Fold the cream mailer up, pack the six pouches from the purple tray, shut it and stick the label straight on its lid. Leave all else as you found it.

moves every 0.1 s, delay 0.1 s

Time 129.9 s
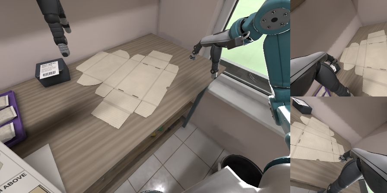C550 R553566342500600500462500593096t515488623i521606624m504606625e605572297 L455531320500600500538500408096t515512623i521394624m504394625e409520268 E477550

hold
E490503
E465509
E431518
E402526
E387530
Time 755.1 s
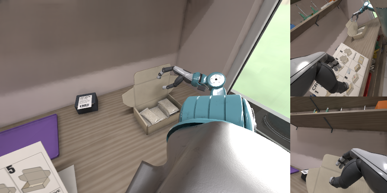C541 R520581373421560507460439568040t515519624i521574625m504575625e567606295 L401566213501599514499514401049t515485624i521421625m504421626e417560126 E438540

R469500497501496500500 B493493481
R470500496500496500500 B493493483
R473499496500497500500 B493493484
R476499496500497500500 B494493484
R478500496500497500500 B494494485
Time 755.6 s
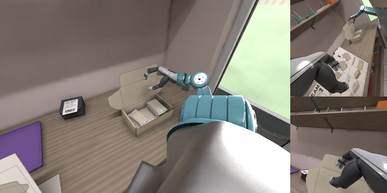C541 R504581371420561502455438565040t515519624i521574625m504575625e563608298 L401566213501599514499514401049t515485624i521421625m504421626e417560126 E438540

R479500497500497500500 B495495487
R482500497 B495496489
R484500497500498500500 B496496491
R487500497 B497497492
R490500498500499500500 B498497493
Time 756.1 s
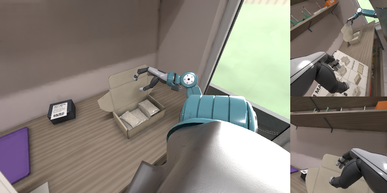C541 R493581369421561498452439562040t515519624i521574625m504575625e560608301 L401566213501599514499514401049t515485624i521421625m504421626e417560126 E438540

R492500498500499500500 B498498495
R495500499 B498499497
R497500499
R494500499500499500500
R492500498500498500500 B500499498
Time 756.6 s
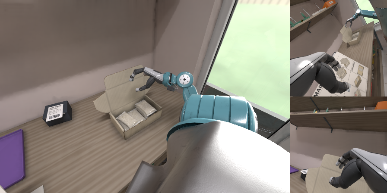C541 R489581368421561497451439562040t515519624i521574625m504575625e559609301 L401566213501599514499514401049t515485624i521421625m504421626e417560126 E438540

R493500498 B500497496
R494500497500499500500 B500496494
R491500495500499500500 B500496493
R488500493500498500500 B500495492
R486500492500498501500 B500494490
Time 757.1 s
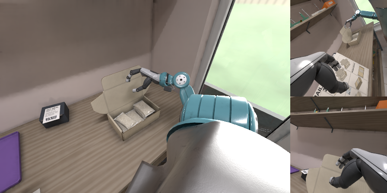C541 R485581366421561495449439560040t515519624i521574625m504575625e558609302 L401566213501599514499514401049t515485624i521421625m504421626e417560126 E438540

R485500492500498501500 B500493488
R483500491500497500500 B499492487
R481500489500496500500 B499492486
R480500488500497500500 B499491484
R478500486500497500500 B500490483
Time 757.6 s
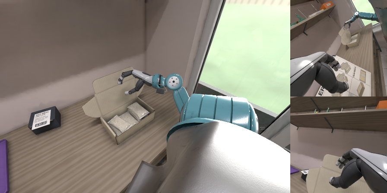C541 R476581361421560491446438558040t515519624i521574625m504575625e555610303 L401566213501599514499514401049t515485624i521421625m504421626e417560126 E438540

R476500485500496500500 B500489482
R475500484500496500500e487504502 B499489481
R475500483500496500500e485504501 B499488480
R474500481500495500500 B499487479
R473500481500495500500 B499487479
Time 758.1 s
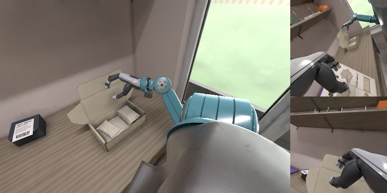C541 R463581353422560486443438554040t515519624i521574625m504575625e549612304 L401566213501599514499514401049t515485624i521421625m504421626e417560126 E438540

R473500480500496500500 B499487478
R473500478500496500500 B499487477
R473499477500495500500 B499486477
R473500477500495500500 B499486476
R473500477500495500500 B500486476
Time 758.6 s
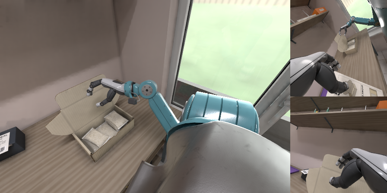C541 R450581343423561480438439549040t515519624i521574625m504575625e543613305 L401566213501599514499514401049t515485624i521421625m504421626e417560128 E438540

R473500475500495500500e479504496 B500486476
R473500475500495500500e478504495 B499486477
R474500475500495501500e479503495 B499486477
R476500475500495501500e481502495 B499486477
R476500474500495500500e481501494 B499486477
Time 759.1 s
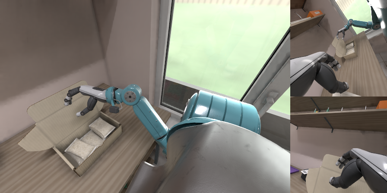C541 R434581328426561472434438543040t515519624i521574625m504575625e530615303 L401566213501599514499514401049t515485624i521421625m504421626e417560126 E438540

R477500474500495500500 B499487477
R478499475500495500500 B499487478
R479500476499496500500 B499488479
R481500477500496500500 B499488480
R482499477500496500500 B499489481
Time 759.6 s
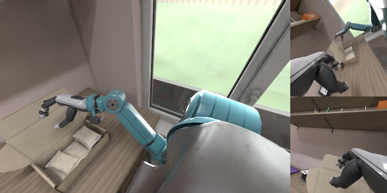C541 R421581314428561465430439537040t515519624i521574625m504575625e521615300 L401566213501599514499514401049t515485624i521421625m504421626e417560126 E438540

R483500478500496500500 B500489482
R485500479500497500500 B500490483
R486500481500497500500 B499491485
R487500482500497500500e488499491 B499492486
R489500484500497500500e489499491 B500492487
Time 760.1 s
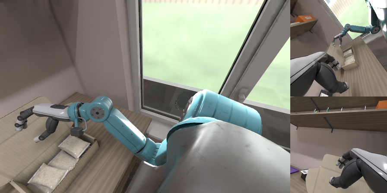C541 R412581303431561461428439532040t515519624i521574625m504575625e514615296 L401566213501599514499514401049t515485624i521421625m504421626e417560126 E438540

R490500486500498500500 B500493489
R491500488500498500500 B500494490
R493499489500498500500 B500495491
R495500491 B500496493
R496500494500499500500 B499497495
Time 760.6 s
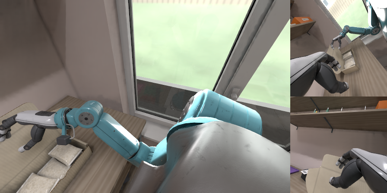C541 R407581295433561458427439529040t515519624i521574625m504575625e509614293 L401566213501599514499514401049t515485624i521421625m504421626e417560126 E438540

R497500496 B499498497
R499500497
hold
hold
hold
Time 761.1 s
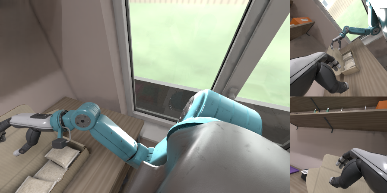C541 R406581293433561457426439528040t515519624i521574625m504575625e508614292 L401566213501599514499514401049t515485624i521421625m504421626e417560126 E438540

hold
R493500494500498500500e497498507
R487501489499497500500e495496512
R490501492499498500500e496497509
R497500497500499500500
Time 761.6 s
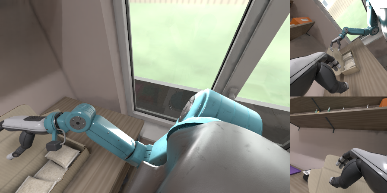C541 R403581290434560455425439527040t515519624i521574625m504575625e507613294 L401566213501599514499514401049t515485624i521421625m504421626e417560126 E438540

hold
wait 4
R499500500
hold
hold
hold
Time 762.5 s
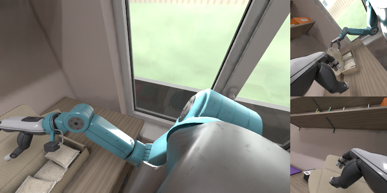C541 R402581290435561455425439526040t515519624i521574625m504575625e506613295 L401566213501599514499514401049t515485624i521421625m504421626e417560126 E438540

E507500
E529500
E561500
E594500
E620499
E634499
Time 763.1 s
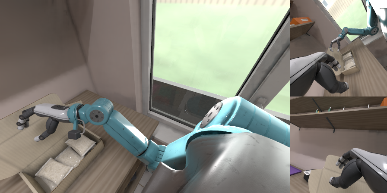C541 R418581310426560470433439542040t515519624i521574625m504575625e520613292 L400566235504599513478514404049t515485624i521421625m504421626e397560146 E451540

E635500
E621500
E595500
E560500
hold
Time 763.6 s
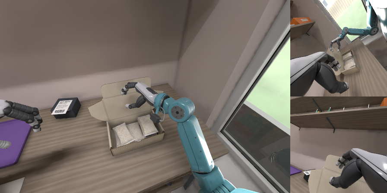C540 R487581343424560523474439575040t515519624i521574625m504575625e556613265 L427566296511599508422514439049t515485624i521421625m504421626e368560230 E490540

hold
hold
hold
hold
hold
L502508508499494495500t500498500i500502500m500502500
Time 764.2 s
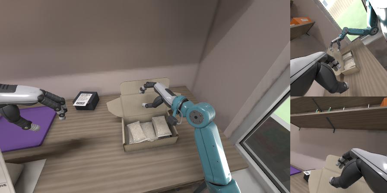C540 R499581344427561531482439577040t515519624i521574625m504575625e559613259 L434566304512599506416514448049t515485624i521421625m504421626e369560244 E496540

L504515516497489489500i500501500m500501500
L504518519496487487500t500489499i500507499m500504499
L504518519497486487500t500498500i500502500m500503500
L505519519497486487500t500493499i500505499m500504499
R501499500 L505518519497486487500t501481496i500513498m500508499
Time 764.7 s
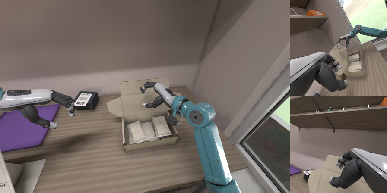C540 R499581344427561531482439577040t515519624i521574625m504575625e559613259 L437574312530595505432525431039t515479624i521425625m504424625e369565241 E496540

R502492502497501499500e505496510 L505518518497486487500t500497500i500503500m500501500
R504484503495502499500e510492520 L504517517497486487500t500507502i500496501
R505480504494502498500e513489524 L504515515497487487500
R505480504494502498500e514486526 L503514513497487487500
R504480504494502498500e515484526 L502512511497487486500t500503500
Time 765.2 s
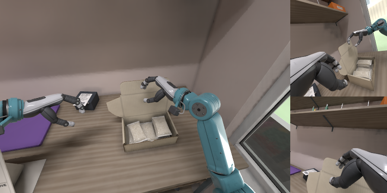C540 R501574345429564528483445582040t515519624i521574625m504575625e563610266 L440583321551586509459534415038t515479625i521426625m504426625e372574238 E496540

R505481504494501498500e515483526 L502511509496487486500
R505482506494501498500e515481525 L502510508496488486500
R505484508494502499500e514480524 L502509507497488486500
R504486511494502498500e508480522 L501507505497488486500
R504488514494501498500 L501506503496488486500
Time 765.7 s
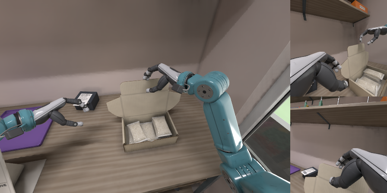C540 R504565348432569523484455588040t515519624i521574625m504575625e571600279 L442588326569570518490534407040t515481625i521426625m504426625e376582233 E496540

R504491518494500498500 L500505502496488486500
R505494522494500498500 L500505502496488485500
R505495525494501498500 L500504503496489485500
R504497525495501499500 L501505504497489485500
R502502518496500499500 L501506506497489485500
